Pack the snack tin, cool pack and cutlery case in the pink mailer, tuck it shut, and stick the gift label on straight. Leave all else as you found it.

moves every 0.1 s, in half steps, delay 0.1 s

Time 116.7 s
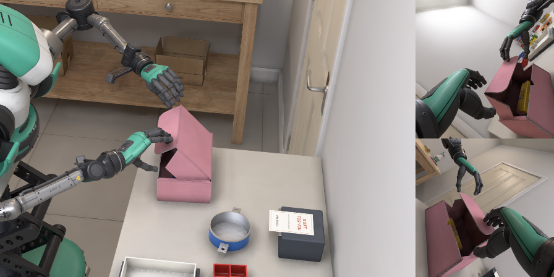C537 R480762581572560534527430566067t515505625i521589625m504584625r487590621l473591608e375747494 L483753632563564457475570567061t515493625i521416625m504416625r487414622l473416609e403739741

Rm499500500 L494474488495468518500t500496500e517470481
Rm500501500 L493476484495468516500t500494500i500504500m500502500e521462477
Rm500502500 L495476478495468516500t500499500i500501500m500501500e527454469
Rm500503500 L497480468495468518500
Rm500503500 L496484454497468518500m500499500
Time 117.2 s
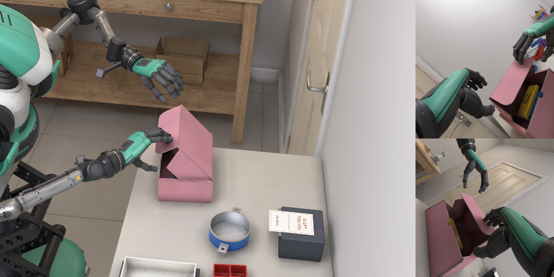C537 R480762581572560534527430566068t515505625i521589625m504586625r487590621l473591608e375747494 L482747628562573471447566552052t515487625i521420625m504419625r487418622l473416609e410729734

Rm500503500 L498488442497468518500
Rm501502500 L497492436495468518500
L499496434495468518500e544438400
L500498438497468518500
L502500444497468518500
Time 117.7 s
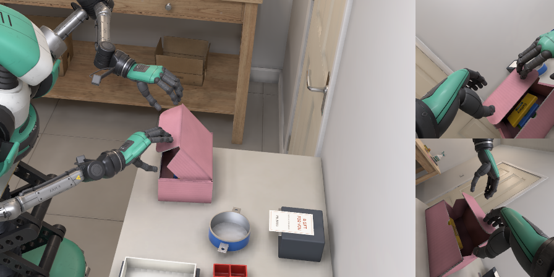C537 R480762581572560534527430566070t515505625i521589625m504590625r487590621l473591608e375747494 L482745614556582486424557531054t515488625i521419625m504418625r487418622l473416609e422713711

Ri500501500 L504504448495468516500
L504506458497472514500
L503504470496480510500
L501500482498488506500
Ri501499500
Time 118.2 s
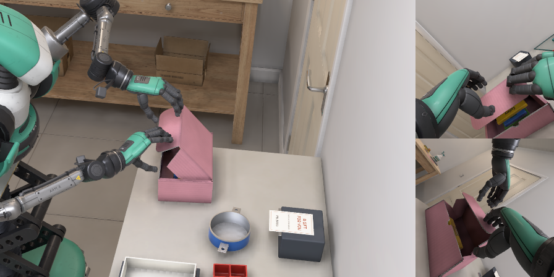C537 R480762581572560534527430566071t515505625i521590625m504590625r487590621l473591608e375747494 L482747604547588495412547509054t515488625i521419625m504418625r487418622l473416609e427709693

hold
L500500502500500500500
Ri500499501m499499501 L500500500
L502502500
Rm499499500 L506506498500498502500
Ri500499500 L516512497500494506500
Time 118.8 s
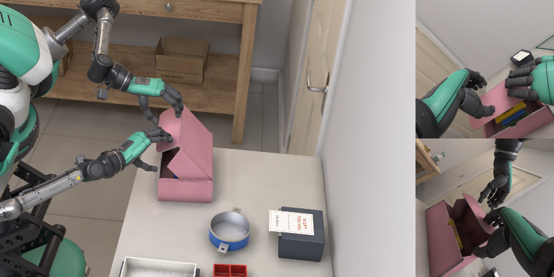C537 R480762581572560534527430566070t515505625i521589626m504590626r487590621l473591608e375747494 L482747603546588496412547508054t515488625i521419625m504418625r487418622l473416609e427709692

R502498498 L526520495500490508500e509504478
R506494496502500502500m501499500 L530524495500490508500e509504476
R510490490504500508500 L522520495500492506500
R515492477511504514500 L514510497500496504500
R519494467517508519500 L506502500500498502500
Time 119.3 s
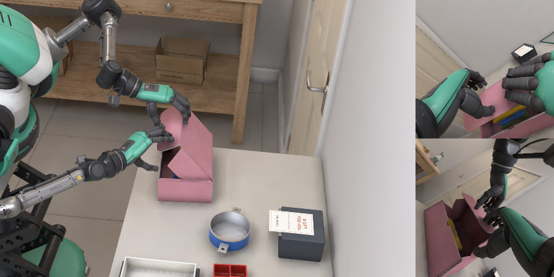C537 R481760580570561536529429564070t515505625i521589626m504589625r487590621l473591608e375740495 L488752602541591499409541502054t515488625i521419625m504418625r487418622l473416609e430710687

R521502469523508523500m500501500 Lt500499500
R525506473523508525500m500499500
R533510479525506525500e522500505
R548512488525506525500i500501500e540504508
R560518498523508527500m499496500e555500514
